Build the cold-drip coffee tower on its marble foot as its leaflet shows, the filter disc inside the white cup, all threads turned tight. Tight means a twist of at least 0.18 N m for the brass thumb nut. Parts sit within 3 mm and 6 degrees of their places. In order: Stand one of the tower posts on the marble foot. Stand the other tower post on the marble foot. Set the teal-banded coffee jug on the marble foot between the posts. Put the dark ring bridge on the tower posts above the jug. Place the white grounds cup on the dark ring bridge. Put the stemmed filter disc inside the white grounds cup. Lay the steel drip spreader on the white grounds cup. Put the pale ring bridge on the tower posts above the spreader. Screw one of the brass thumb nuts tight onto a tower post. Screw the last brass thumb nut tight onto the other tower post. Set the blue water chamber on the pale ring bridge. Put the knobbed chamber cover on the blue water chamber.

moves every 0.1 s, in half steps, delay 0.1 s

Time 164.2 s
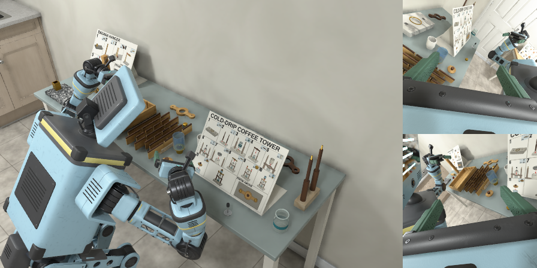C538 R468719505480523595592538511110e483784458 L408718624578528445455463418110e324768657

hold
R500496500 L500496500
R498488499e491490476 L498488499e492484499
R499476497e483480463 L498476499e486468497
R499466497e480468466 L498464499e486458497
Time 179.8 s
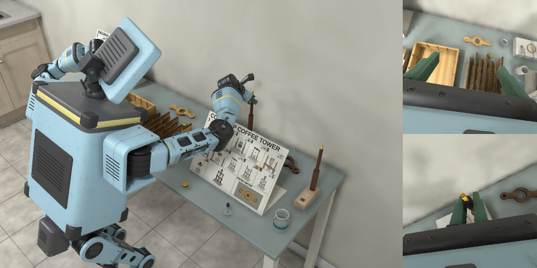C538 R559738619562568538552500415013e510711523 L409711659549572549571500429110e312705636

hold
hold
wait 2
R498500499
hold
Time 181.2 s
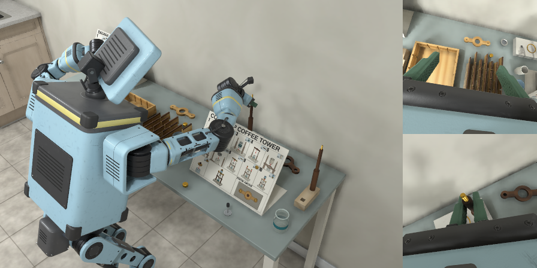C538 R559742619562568538552500415013e510711523 L409711659549572549571500429110e312705636

R500510500
R500510500
R500510500
R500510500
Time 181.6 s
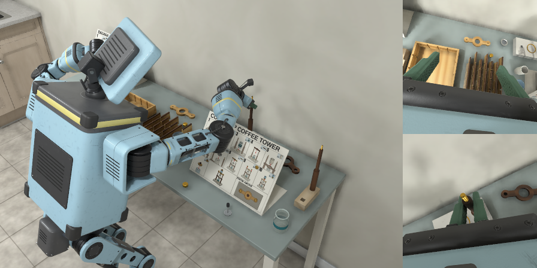C538 R559744619563568538552500415013e510712523 L409711659549572549571500429110e312705636

R500512500
R500510500
hold
hold
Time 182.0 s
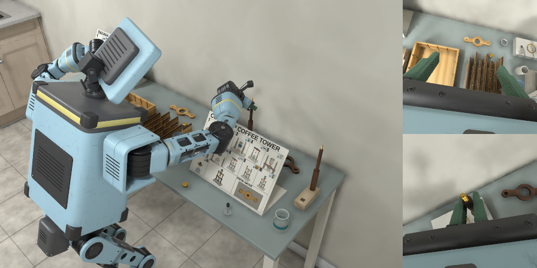C538 R559746619563568538552500415013e510713523 L408711659549572549571500429110e312705636

R500504500500500500523
hold
hold
hold
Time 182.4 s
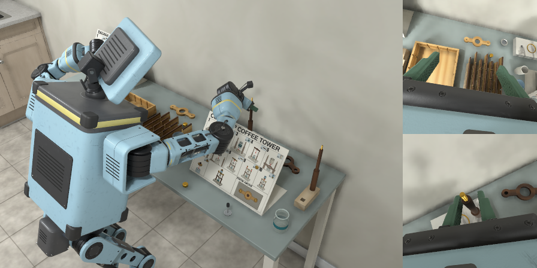C538 R559747619563568538552499415036e510713523 L409711659549572549571500429110e312705636

R496494498
R485480490
R472460480
R459442469
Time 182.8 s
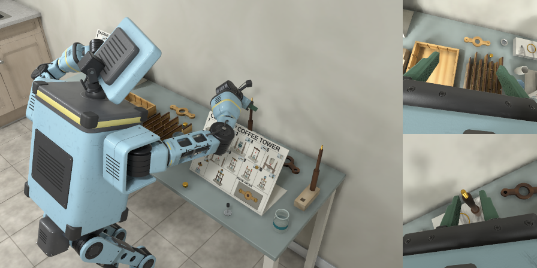C538 R555742617563568538552500415036e512712520 L409711659549572549571500429110e312705636

R462436459499498502500
R494450439498496504500
R530470419496492505500
R550486411495490506500
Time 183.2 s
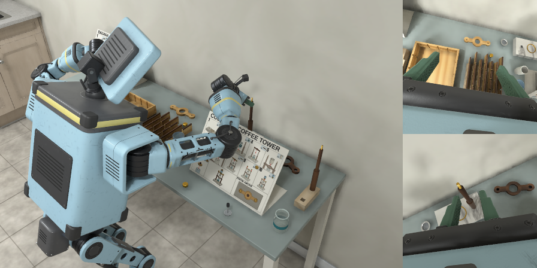C538 R554731604560569539555499417036e519710507 L408711659549572549571500429110e312705636

R553492413497490507514
R555494413495490506500
R555496413495490506500
R557498414496490505500
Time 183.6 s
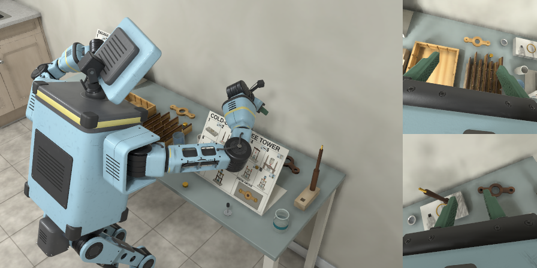C538 R565730585554573542561500421050e524709489 L408711659549572549571500429110e312705636

R557498414498490504500
R557500414499490502500
R555502413500490500500e501488420
R552500412501492498500
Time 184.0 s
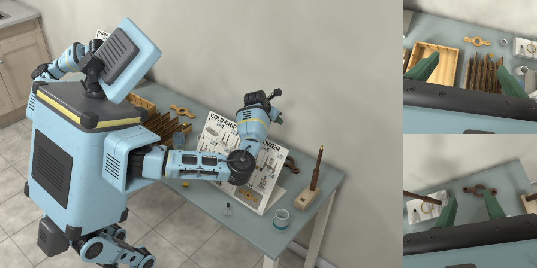C538 R578730566550574545567500426050e525707471 L409711659549572549571500429110e312705636

R549494408504494497500
R545496406504496497500
R544496408504496497500
R543494407504496497500
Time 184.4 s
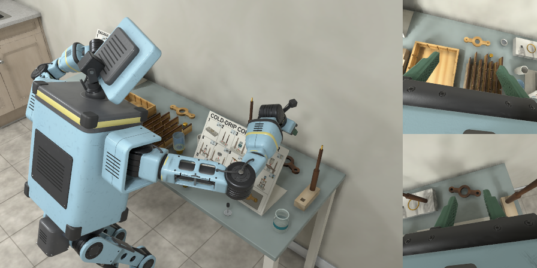C538 R588729546549572549570500429050e523705454 L409711659549572549571500429110e312705636

R543494406504498497500
R547498407502498496500
R549502413502498496500
R547508425504498497500
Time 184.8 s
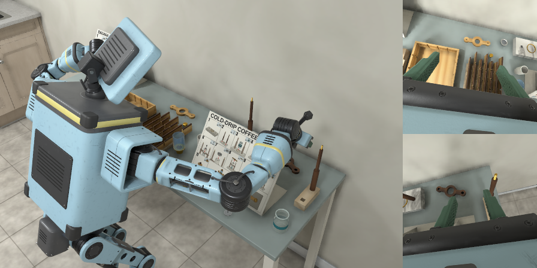C538 R598728526550570551572499430050e519703442 L408711659549572549571500429110e312705636

R543512443504498497500
R534516472
R523516493
R510512503500500500500
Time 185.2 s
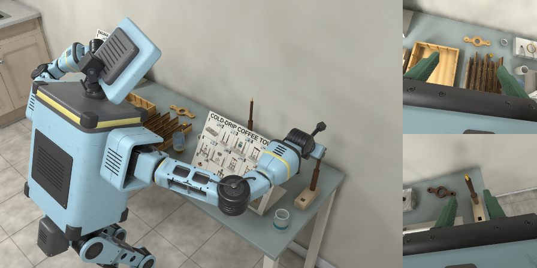C538 R605731518550569553572500431050e518704441 L408711659549572549571500429110e312705636

hold
R500500500
hold
R503504504
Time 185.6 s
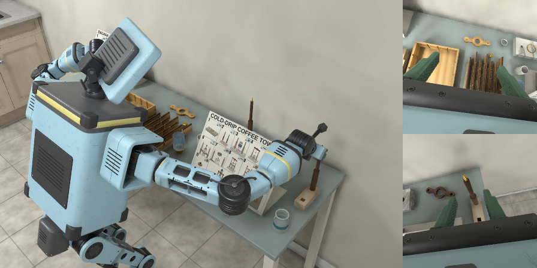C538 R605732518550568553572500431050e518704442 L408711659549572549571500429110e312705636

R510518516
R520532527
R528542534
R531544537
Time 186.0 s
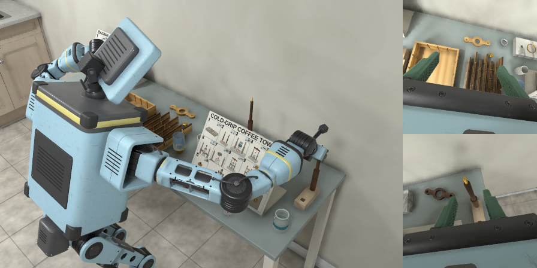C538 R609738523550569553573500431050e520707448 L408711659549572549571500429110e312705636

R530542534
R527538531e512510548
R519528520e508506535
R512514512
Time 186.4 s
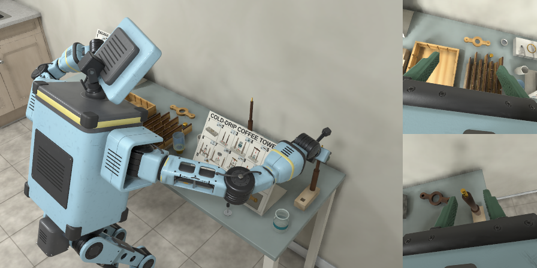C538 R615746530550569553573500431050e523710459 L409711659549572549571500429110e312705636

hold
hold
hold
hold
R500500500500500500460
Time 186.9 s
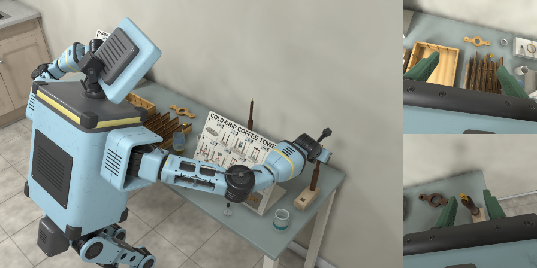C538 R616747530550569553572500431050e523711460 L409711659549572549571500429110e312705636

R500500500500500500460
R500500500500500500460
R500500500500500500465
hold
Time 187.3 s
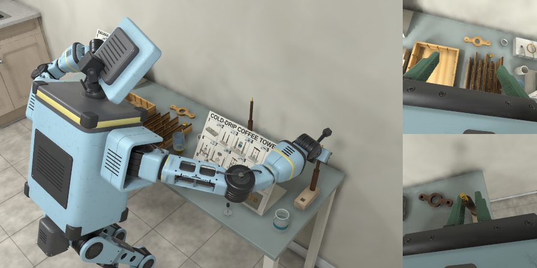C538 R616747530550569553572500431013e523711460 L409711659549572549571500429110e312705636

hold
R500496500
R500474500
R499448502
R493428510
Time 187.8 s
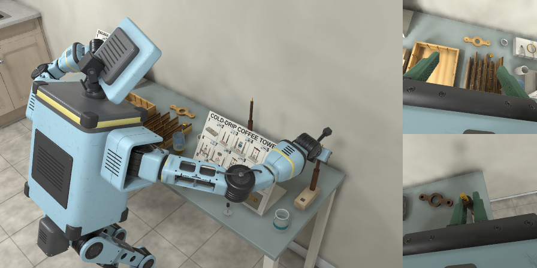C538 R616743530550569553572500431013e523709460 L409711659549572549571500429110e312705636

R483428525
R468450553497498501500
R451480578496496503500
R443496590496494503500
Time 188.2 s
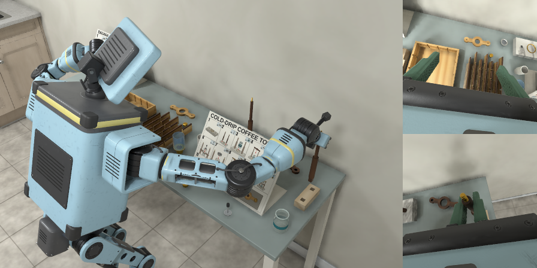C538 R610731538549569552573499432013e524705463 L408711659549572549571500429110e312705636

R441500589
R443500586499496502500
R441500585498496504500
R438500586496496503500
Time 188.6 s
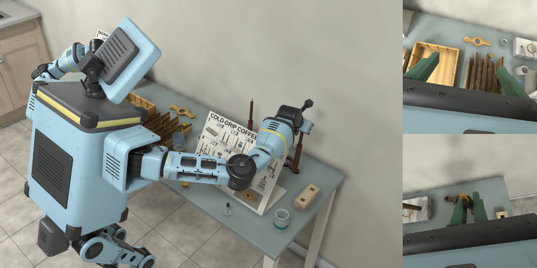C538 R598731558546571553575500434013e525706471 L409711659549572549571500429110e312705636

R438498583496496503500
R437494580496498505500
R433492579496500505500e498488555
R432490576496500505500
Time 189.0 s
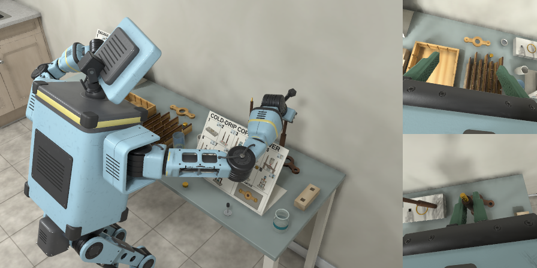C538 R584730576543574551576500436013e525705483 L409711659549572549571500429110e312705636

R431488573496500505500
R428488572494500504500
R427486573495500502500
R429488574496502503500
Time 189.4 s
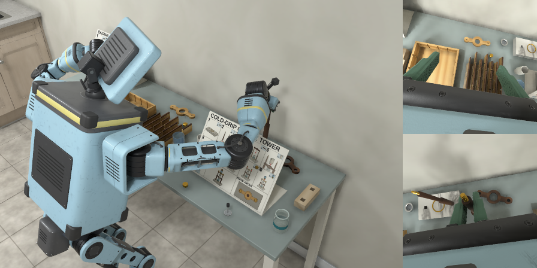C538 R569727593542577548576499435013e523703497 L409711659549572549571500429110e312705636

R431490573
R432498576500502500500
R435504580503502499500
R439508584504504497500
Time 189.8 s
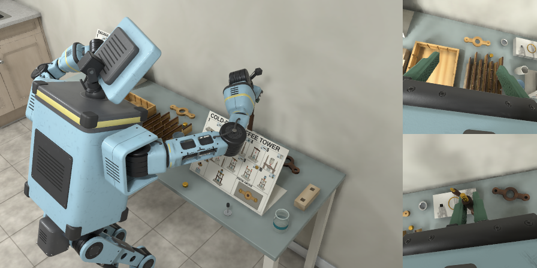C538 R554726609542578547575499434013e518702512 L409711659549572549571500429110e312705636

R444512584505504494500
R446516585508504493500
R450520585510502494500
R459522576508502493500
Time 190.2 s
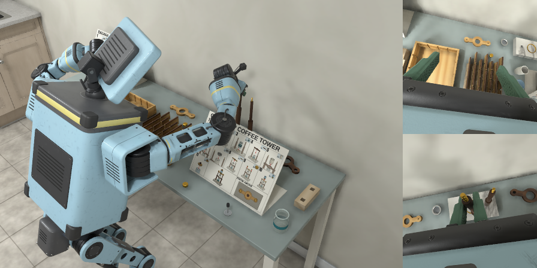C538 R542729628546574549573500432013e508703528 L408711659549572549571500429110e312705636

R468520562508502493500
R476514544507502495500
R486510529504502495500
R494504513
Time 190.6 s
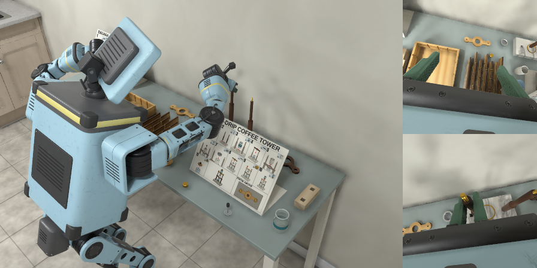C538 R535733640550569552572500431013e500704536 L408711659549572549571500429110e312705636

hold
hold
R487500514
R473502525
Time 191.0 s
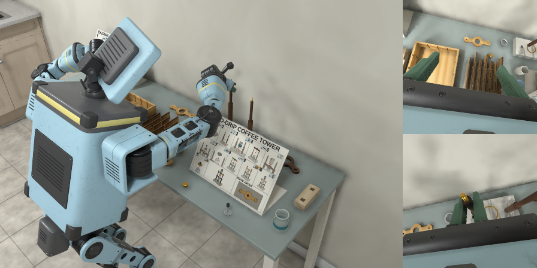C538 R535733642551569552572499431013e499704538 L409711659549572549571500429110e312705636

R473514523
R489526510
R499526502
R500518500
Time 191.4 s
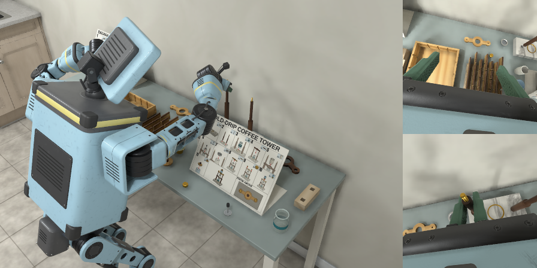C538 R531737645551569552572499430013e495705540 L408711659549572549571500429110e312705636

hold
hold
R500500500
hold
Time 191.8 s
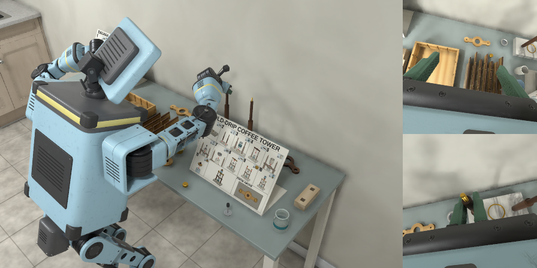C538 R531739645551569552572499431013e495706540 L408711659549572549571500429110e312705636

hold
R500504500
R500508500
R500510500
R500510500
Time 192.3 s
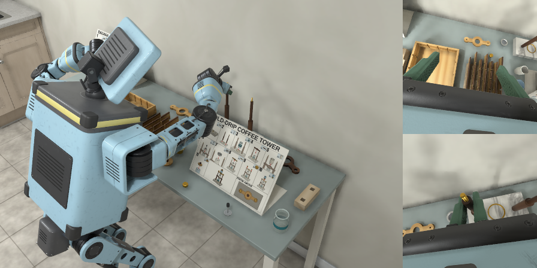C538 R531740645551569552572499431013e495707540 L408711659549572549571500429110e312705636

R500510500
R500510500
R500510500
R500510500
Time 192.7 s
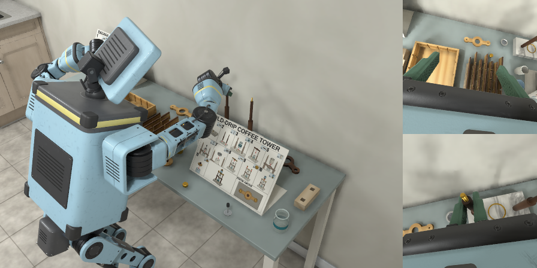C538 R531742646551569552572499431013e495708540 L409711659549572549571500429110e312705636

R500510500
R498510499
R500510500
R500510500
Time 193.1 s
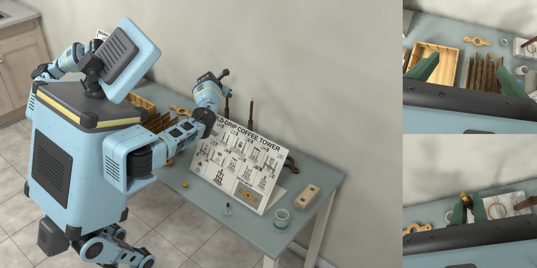C538 R531745646551568552572499431013e495709540 L409711659549572549571500429110e312705636

R500508500
R500508500
hold
hold
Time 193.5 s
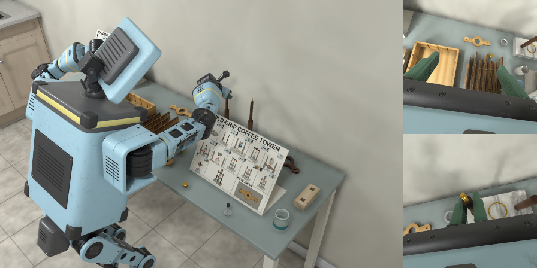C538 R531746646551568552572499431013e494709540 L408711659549572549571500429110e312705636

R500504500502500501523
hold
hold
R500498500
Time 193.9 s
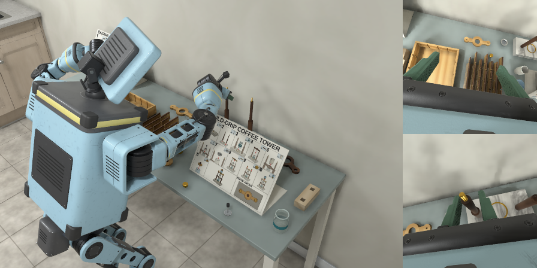C538 R531747646551568553572500431036e495710540 L409711659549572549571500429110e312705636

R495488493
R483474481498500499500
R471454468
R465438458
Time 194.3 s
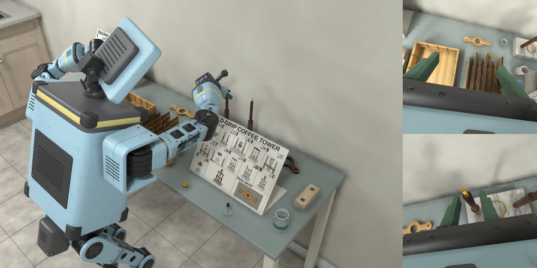C538 R527741642551568552572499431036e499709536 L409711659549572549571500429110e312705636

R473440440499502502500
R492458416496502503500
R510478401496504505500
R519488396496504505500e558496417
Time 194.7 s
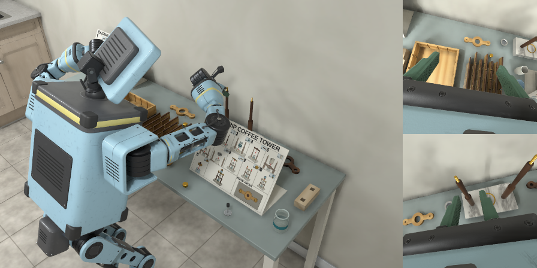C538 R524731625551569551571499429036e511707523 L408711659549572549571500429110e312705636

R522494395495504506540
R522496395495504506540
R522494395496504505540
R523496398496504505531
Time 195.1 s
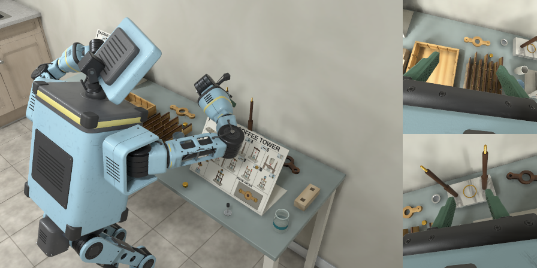C538 R529730603550572548569500428071e521707504 L408711659549572549571500429110e312705636

R526494397496504505500
R526490397496504503500
R525488397496506503500
R526490399496506503500
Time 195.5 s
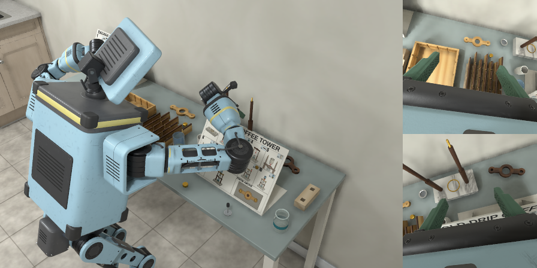C538 R534727580550574545567500425088e525706484 L409711659549572549571500429110e312705636

R524500400496506503500e503486402
R520512399496506505500
R516522399495506506500
R513528400494506508500
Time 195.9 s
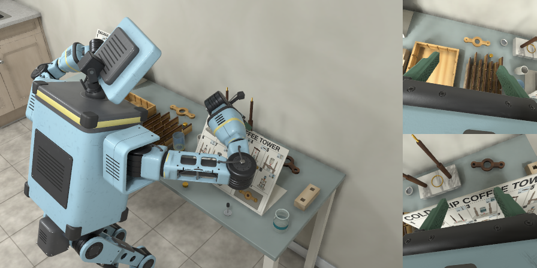C538 R538729558550577540563500423088e525704462 L409711659549572549571500429110e312705636

R511526412495504506500
R507522430496504505500
R504516455496504505500
R502506481
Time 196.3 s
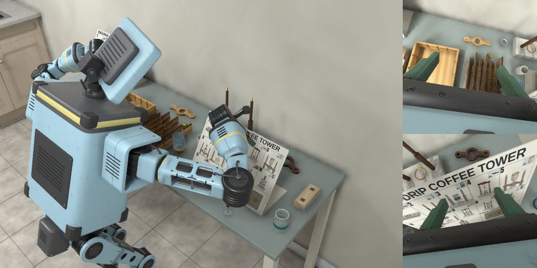C538 R540734543548580536561500421088e521703447 L408711659549572549571500429110e312705636

hold
hold
hold
hold
Re500514500
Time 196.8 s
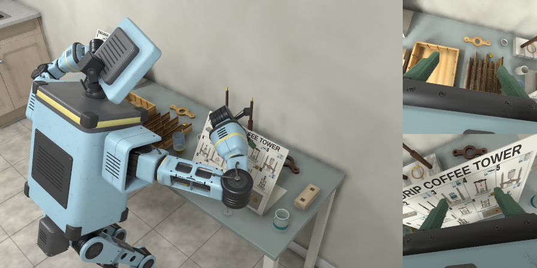C538 R540734542547580536561500421088e520703447 L408711659549572549571500429110e312705636

Re499528506
Re498534508
Re497536505
Re497536507
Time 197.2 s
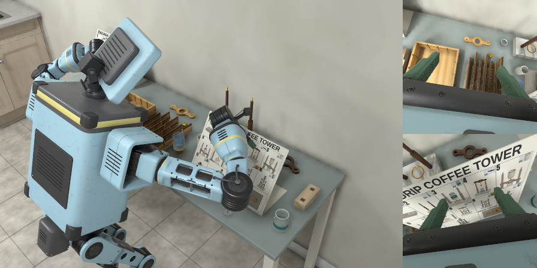C538 R540734542547580536561500421088e520710448 L409711659549572549571500429110e312705636

Re496538509
Re496542513
Re495544515
Re493546519
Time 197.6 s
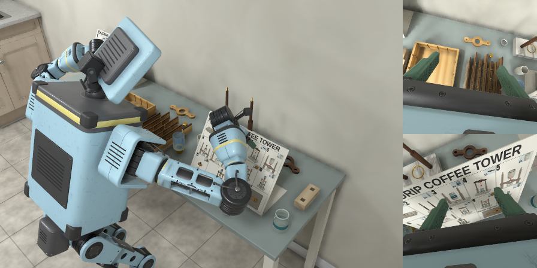C538 R540734542547580536561500421088e519718451 L408711659549572549571500429110e312705636

R502498501e490550522
Re488554525
R502500501501500498500e485552526
Re489536517
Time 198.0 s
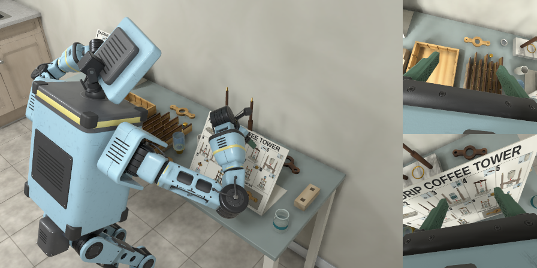C538 R540734542547580536561500421088e516729456 L409711659549572549571500429110e312705636

R500500500500500500500
hold
hold
R504498478501500498500
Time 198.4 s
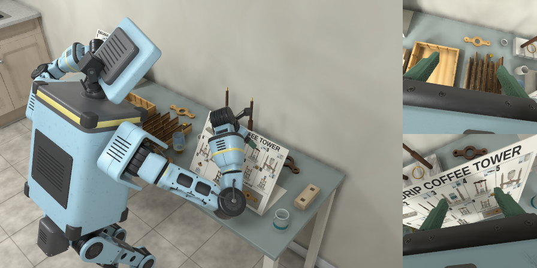C538 R540734542547580536561500421088e516731457 L408711659549572549571500429110e312705636

R511498454502500496500
R518500435504498497500
R527504426
R532514429
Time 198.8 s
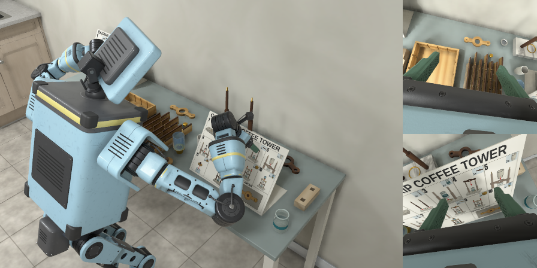C538 R543734531549579538562500421088e512724439 L409711659549572549571500429110e312705636

R540524435498502499500e464488432
R543536434496504503500e461524457
R541548429495504506500e458540468
R535552424491506509500
